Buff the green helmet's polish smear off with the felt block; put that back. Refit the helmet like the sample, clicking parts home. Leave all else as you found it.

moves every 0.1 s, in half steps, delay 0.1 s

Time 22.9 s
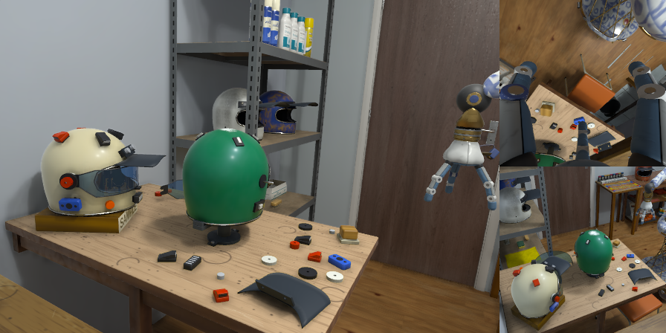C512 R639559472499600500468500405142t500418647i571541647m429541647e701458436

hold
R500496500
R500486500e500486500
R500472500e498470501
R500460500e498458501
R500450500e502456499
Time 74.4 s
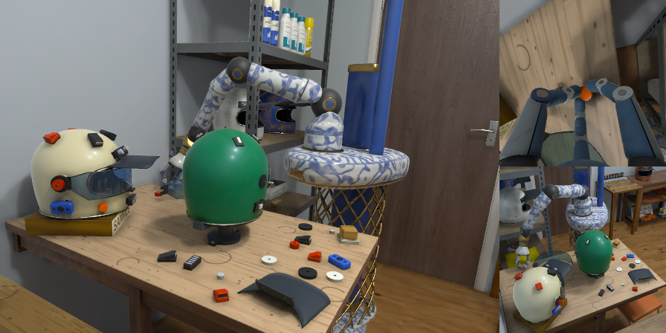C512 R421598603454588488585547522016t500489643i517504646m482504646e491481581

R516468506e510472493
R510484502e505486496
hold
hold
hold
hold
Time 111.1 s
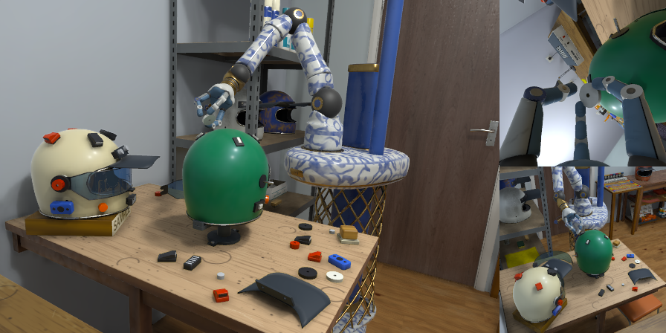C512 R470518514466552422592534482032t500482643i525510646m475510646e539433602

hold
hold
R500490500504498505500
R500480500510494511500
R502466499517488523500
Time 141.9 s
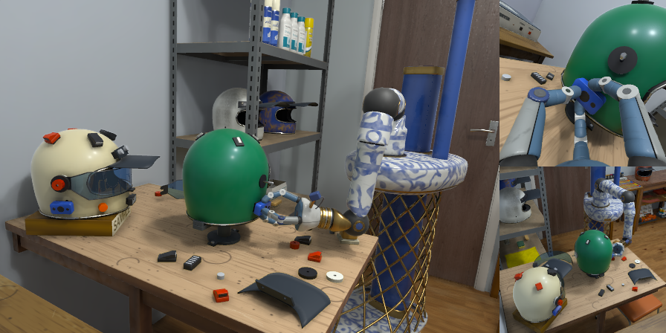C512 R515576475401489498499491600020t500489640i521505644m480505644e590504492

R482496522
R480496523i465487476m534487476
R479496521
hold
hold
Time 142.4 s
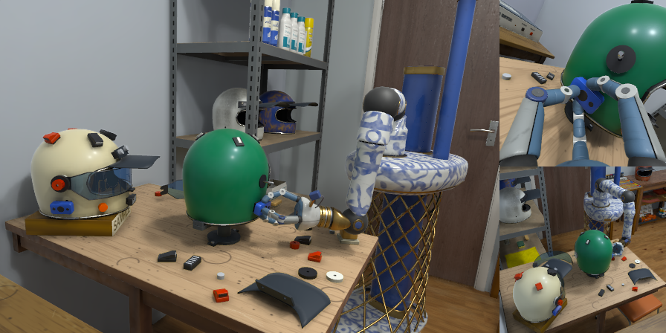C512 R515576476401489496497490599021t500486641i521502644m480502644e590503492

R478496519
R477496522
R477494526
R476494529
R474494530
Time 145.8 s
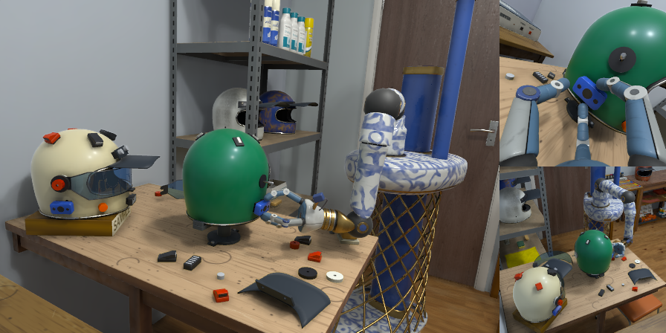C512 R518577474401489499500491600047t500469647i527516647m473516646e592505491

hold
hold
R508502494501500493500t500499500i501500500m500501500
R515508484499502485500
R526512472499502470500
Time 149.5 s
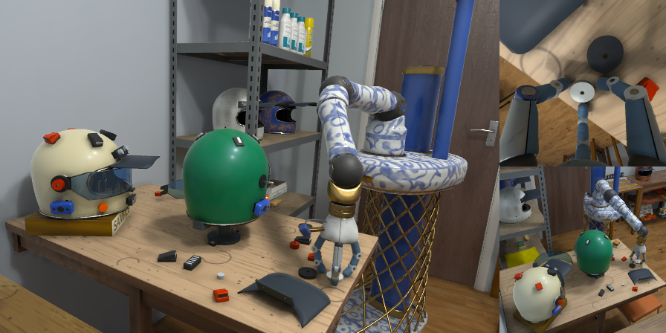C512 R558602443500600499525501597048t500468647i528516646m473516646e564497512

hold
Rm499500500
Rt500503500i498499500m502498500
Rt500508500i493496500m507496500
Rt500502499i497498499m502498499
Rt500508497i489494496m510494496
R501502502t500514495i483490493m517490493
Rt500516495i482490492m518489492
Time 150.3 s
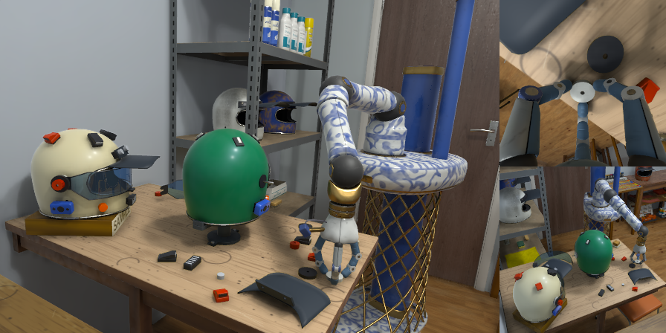C512 R558602443500600499525501597037t500473646i522513645m477513645e564497512

Rt500514495
hold
hold
R500498500
R500490500
R500472500t500512495i486491493m515492493
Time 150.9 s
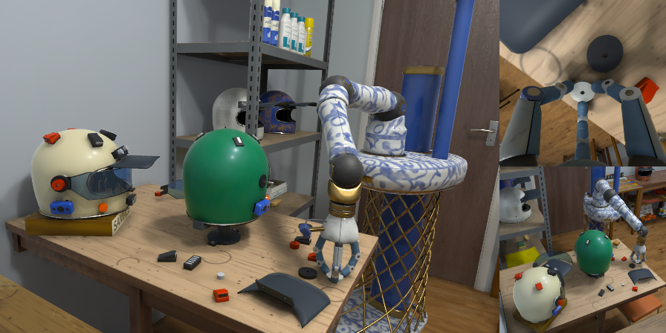C512 R558602443500600499525501597032t500476646i520512645m479512645e564497512

R500456500t500507498i492494497m510495497
R498454501t500503499i497498499m504499499
R498464501
R500478500m505497498
hold
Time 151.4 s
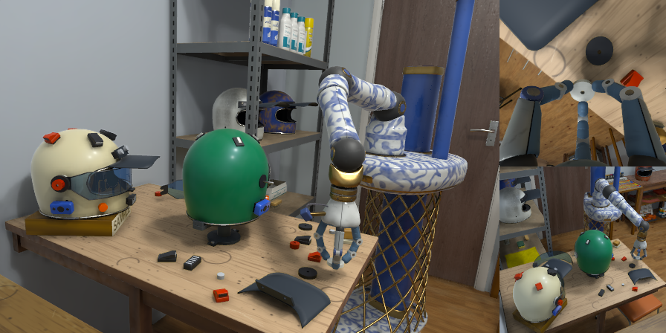C512 R558592443500600499525501597034t500475646i521512646m478513646e563490514

Ri495497498
hold
hold
R500502500503500507500
R501502502508502516500
R500500504514502529500
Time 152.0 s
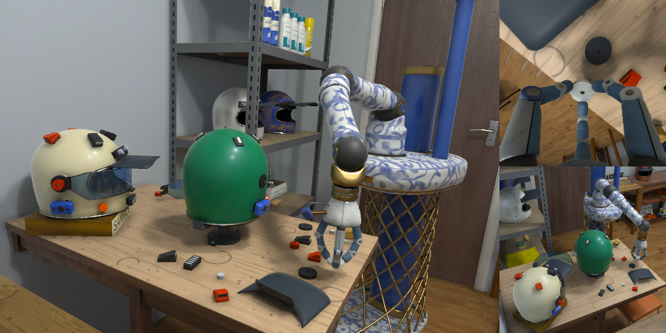C512 R558592443496600501525500597034t500475646i521512646m478513646e564490514

R497496508518504542500
R496490515520506550500
R492482521520506555500
R485472529520506555500
R481464534518506556500
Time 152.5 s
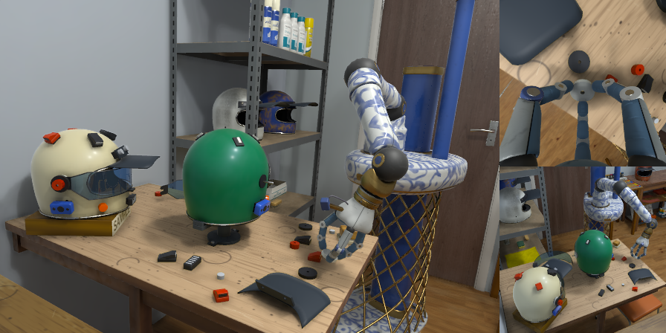C512 R556590447458589517531496595034t500475646i521512646m478513646e579485502

R475458541519506558500
R468452544520508557500
R461444548520510557500
R457442549520510555500
R450438548521510554500
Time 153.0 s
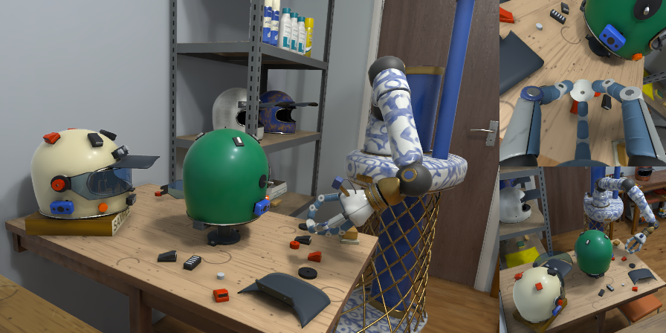C512 R546577459424555534539498592034t500475646i521512646m478513646e593483494

R441436548521512554500
R436440542522512551500
R434444534523512549500
R447460523520508537500
R465474515513504523500
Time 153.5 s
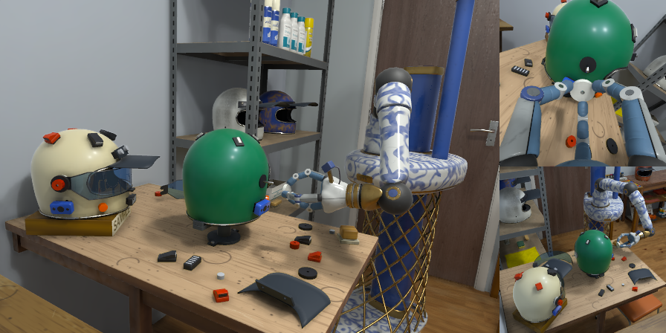C512 R530560470413510549549501587034t500475646i521512646m478513646e596491491

R484488508506502513500
R495496503
hold
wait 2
R496500502
R492500506
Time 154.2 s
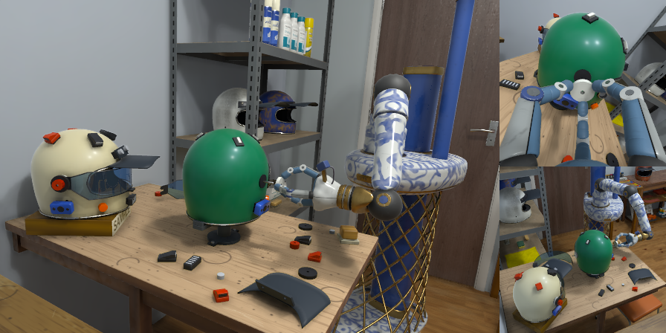C512 R527558472413501550550501587034t500475646i521512646m478513646e596495490

R486500509
R483500510
R483500510
R486500509
R492500506
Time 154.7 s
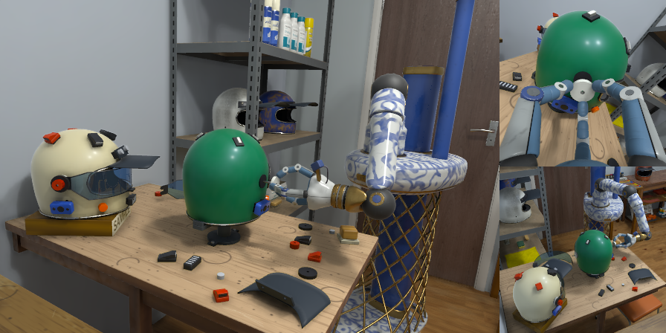C512 R523558474413501550550501587034t500475646i521512646m478513646e594495491

Rt500505498i494496498m507496497
R498500501t500506498i493496497
Rt500507498i491496497m508495497
hold
hold
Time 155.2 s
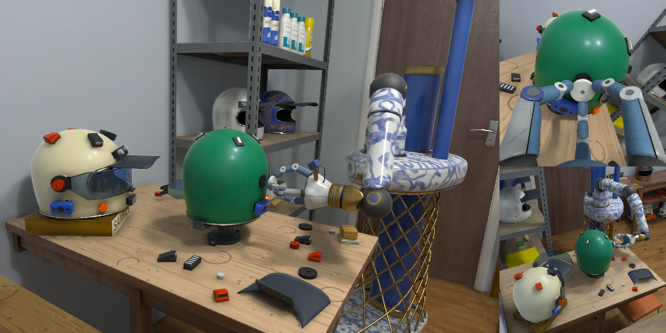C512 R522558474413501550550501587034t500475646i521512646m479513646e594495491

hold
R498500501
R496500502
hold
R497500504
hold
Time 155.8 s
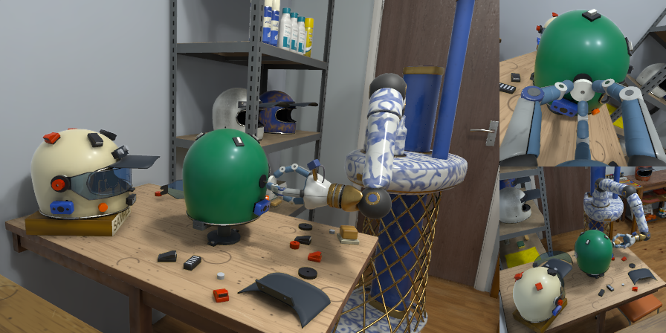C512 R522558474413501550550501587033t500475646i521512646m479512646e593495492

hold
R498500501t500505498i495496498m505497498
Rt500504498i496497498m504498498
hold
hold
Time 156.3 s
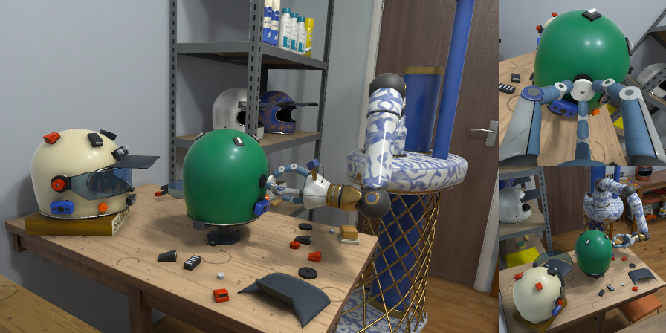C512 R522558475413501550550501587034t500475646i522512646m479513646e593495492

R498500501
R495500503
R490500507
R485500510
R481500511
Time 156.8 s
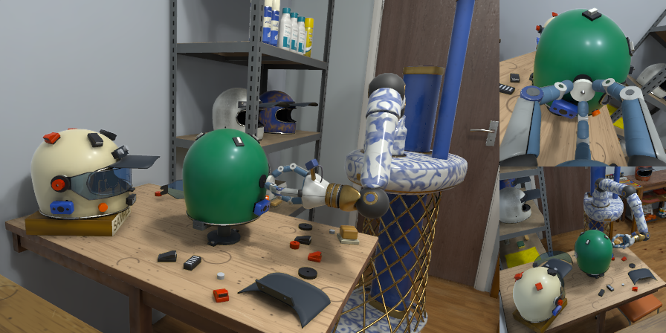C512 R521558475413501550550501587034t500475646i522512646m479513645e593495492

R483500510
R486500509
R492500506
Ri494498498m502497500
hold
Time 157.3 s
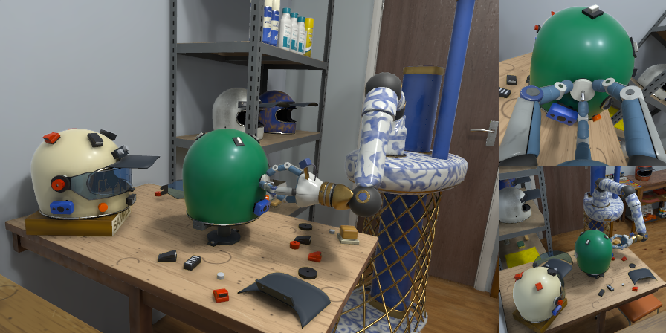C512 R517558477413501550550501587034t500474646i522512646m480512645e591494493

hold
R493500503
R490500507
R485500510i493497498
R477500513t500506499i492497498m504497499
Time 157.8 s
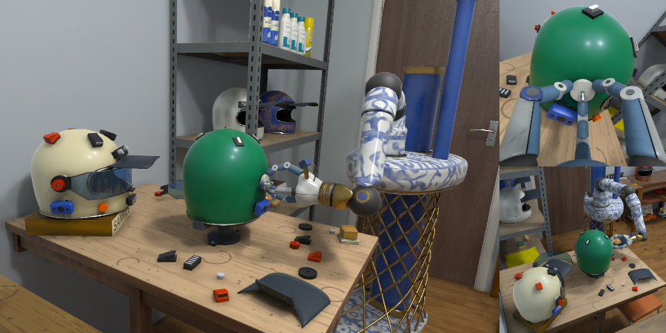C512 R517558477413501550550501587034t500474646i522512646m479512645e591494493

R472500516t500507498i491496497m506496498
R475500517i491495497m509495497
R473500517t500508497i490494496m510494496
R471500518i489494496m511494496
Rt500509497i488493496m511494496
Rt500510497i487493496m512493496
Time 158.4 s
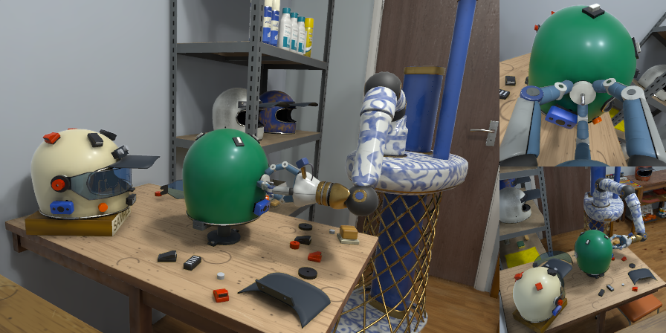C512 R516558478413501550550501587034t500475645i522512644m479512644e590494493

Rt500511496i486492495m513492495
Rt500512496i485491495m514492495
Rt500513495i484491494m515491494
R469500519i483490494m516491494
R467500520t500514495i482490493m517490493
R466500523t500515494i481489492m518490492
R465498523t500516494i480489492m519489492
Rt500517493i479488491m520488491
Ri478488491m521488490
Rt500518492i477487490m522487489
hold
Rt500520491i476486488m524486488
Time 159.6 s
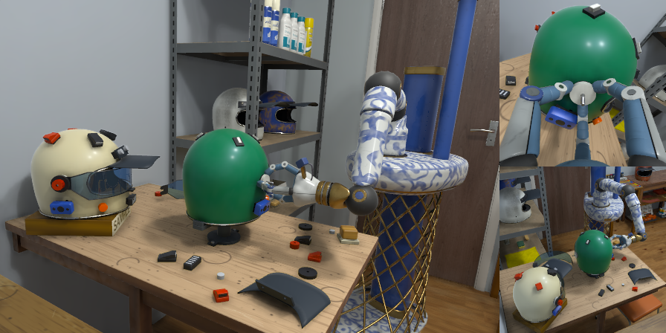C512 R516558478413501549549501587033t500476645i521512643m479512644e590493493

R465502523503502507500i475485488m525486487
R465504523506500513500t500521491i474485487
R467502524503496507500t500522490i473485486m526485486
R468498526498490496500i471484484m526485486
R468496526495494489500t500524489i470484484m526485486
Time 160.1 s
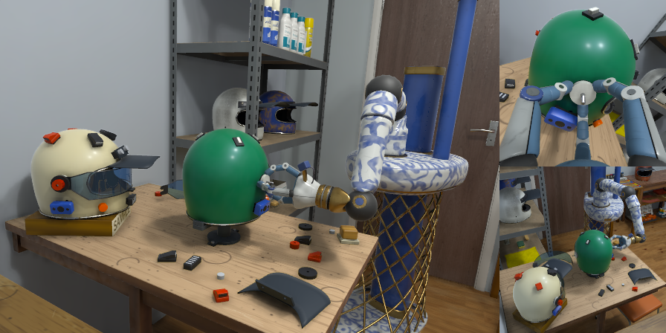C512 R516558478412496547547501588032t500475645i522512643m480511642e590496493

R466494523493500486500t500525488i470484484m528485485
R465494519494506487500t500526487i470484484m529485484
R465496519494512492500t500527486m530484482
R462498518499518498500t500527486i470483483m532483481
R462500518502518504500t500527486i469482482m533482479
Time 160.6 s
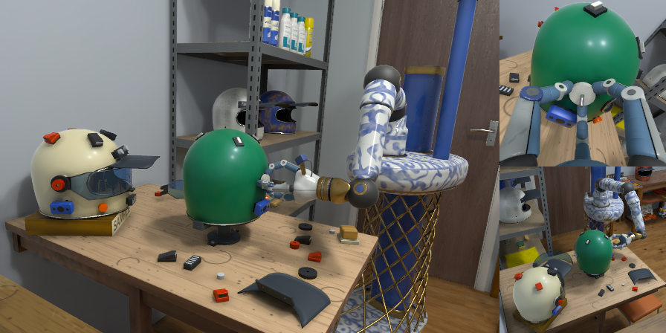C512 R515557478413507549549501587032t500476645i520512642m478512644e589489494

R463504520505512511500i468480480m534481477
R466506523507506514500
R468506526506498513500
R469504528504492509500t500526487i466478477
R468500526499494498500
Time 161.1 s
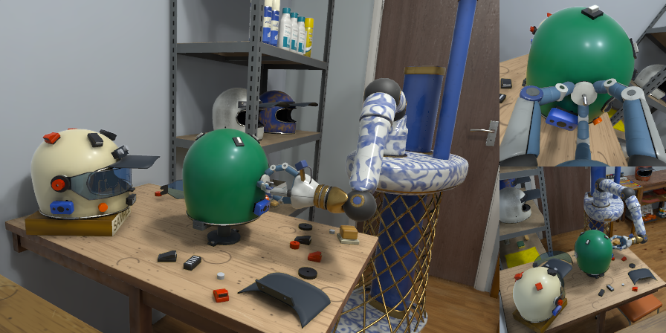C512 R515558478414497551551501586032t500477644i522513644m480512643e590498493

R467496524496500491500
R466496523497502493500
hold
R466498523499502498500
hold
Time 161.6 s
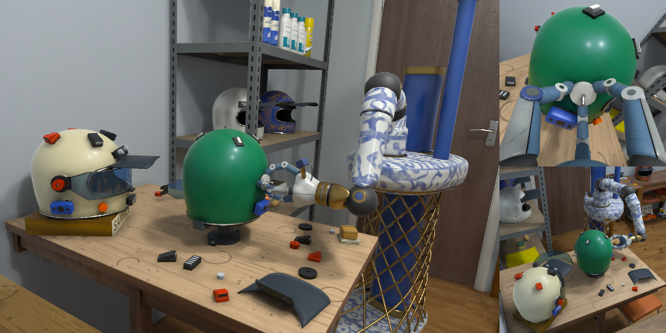C512 R515558478413500549549501587032t500477644i521513643m480512643e590494493

hold
R468500522
R472500520
R478500515
R485500511
R493500508
R498500505
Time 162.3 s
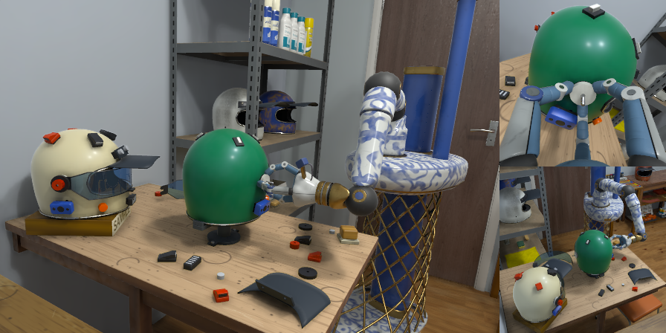C512 R515558478413501550550501587032t500476644i521512643m479511643e590494493

R499500503
R499500503
R499500503
hold
hold
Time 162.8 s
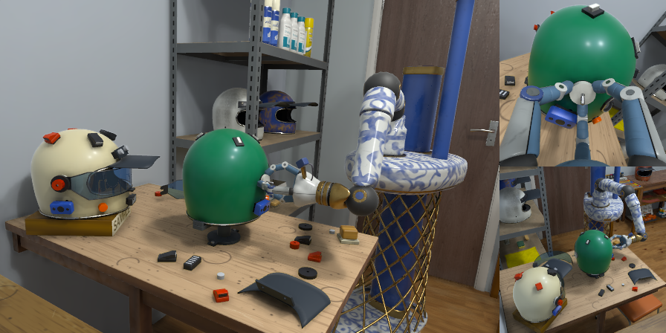C512 R516558478413501550550501587032t500476645i521512644m479511644e590494493

Rt500515494i481489491m518490491
R499500503t500501500i499500500m501500500
Rt500499500i501500500m499500500
Rt500499500i501501500m499501500
Rt500499499i501501499m499501499
R498500501t500499500m499501500
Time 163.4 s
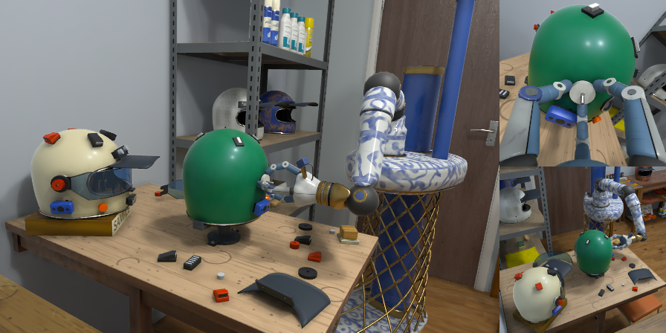C512 R516558478414501550550501586037t500473646i523513645m477512645e590494493

Rt500499500
hold
hold
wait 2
R502500499
R507500497
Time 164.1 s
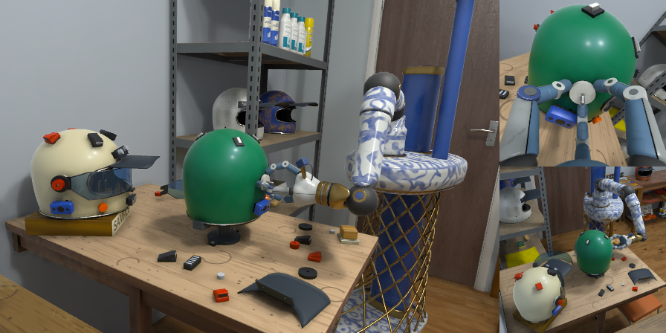C512 R516558478414501550550501586039t500472646i524514644m477513645e590494493

R511498495
R512498492
R512500492
R509500496t500499500i501500501m499501500
Rt500498500i502501501m498502501
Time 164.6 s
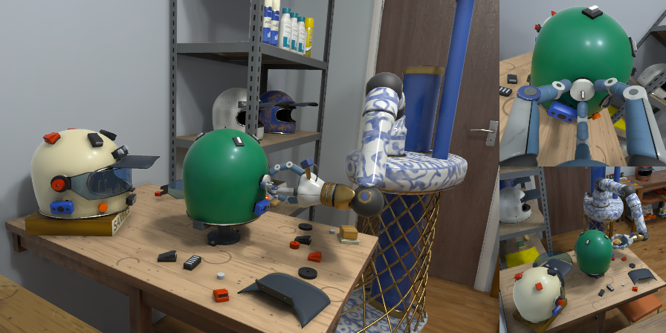C512 R519558476414501550550501586039t500472646i524514644m477513645e591494492

Rt500497501i503502502m497502502
Rm497502502
Rt500498501i502501501
R500500500
Ri501501500m499501500
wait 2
Rt500506500i496497500m505497500
Rt500511500i491494500m510494500
Rt500512500i490494500m510494500
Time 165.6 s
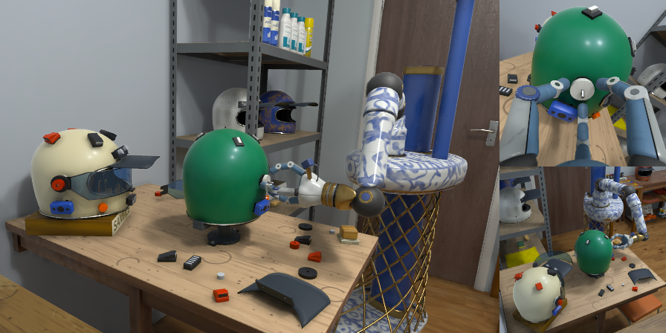C512 R519558476414501550550501586046t500470647i527516646m473516647e592494492

Rt500510500i490494500m511494500
Rt500499499i490495500m500500499
Rt500508496i494497496m508494495
Rt500509496
R500500500t500509497i494497495m507496497
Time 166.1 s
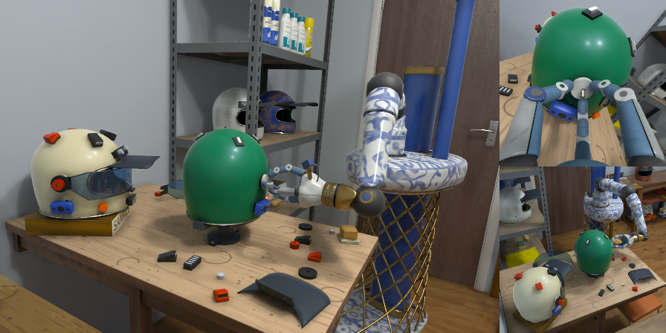C512 R519558476414501550550501586027t500477647i517510648m482510646e592494492

Rm505498498
Rt500506497i492495496m504498498
R500500500t500507497i491495496m504498498
Ri490494495m504498498
R502500499t500508496i489493494m503498498
